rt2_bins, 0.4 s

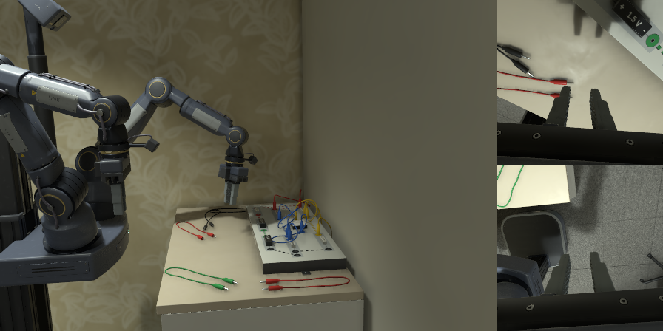R 248 -391 1066, 0 0 -100, 0 -100 0, 25. L 522 112 928, -16 -10 -98, 54 -84 0, 25. Base. Camera 463 -1474 1371, 8 98 -20, 100 -9 -3

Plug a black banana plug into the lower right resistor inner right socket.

0 128 128 128 128 128 128 197 101 156 119 107 159 171 197 128 128 128
